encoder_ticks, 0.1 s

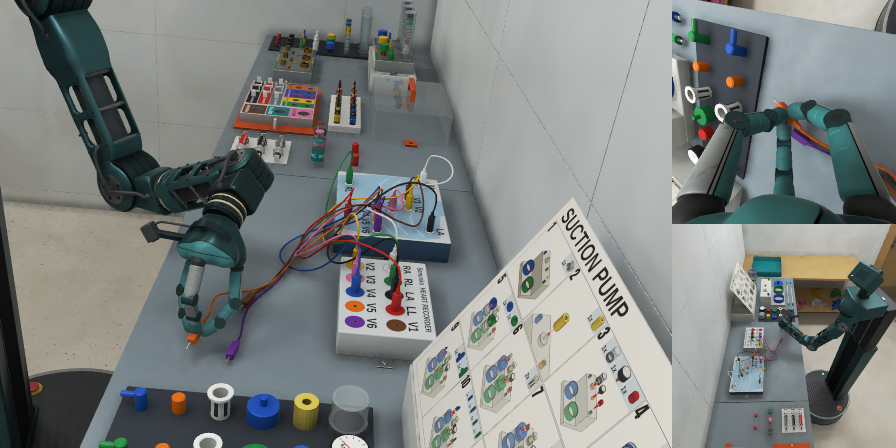R joints 44 21 97 -66 -88 -119, 287 -431 60, -23 -44 -87, 46 74 -49, 4, tips 0 -4 149, 12 7 151, -11 6 151. Torso joints 628. Base. Camera 242 -1289 705, 23 85 -48, 97 -22 9
2544,2287,3146,1300,1044,699,4,0,-4,149,12,7,151,-11,6,151,628,0,0,2048

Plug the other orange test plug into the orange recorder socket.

2549,2349,3132,1363,962,692,0,0,2,146,-11,-3,136,12,-4,136,628,0,0,2048
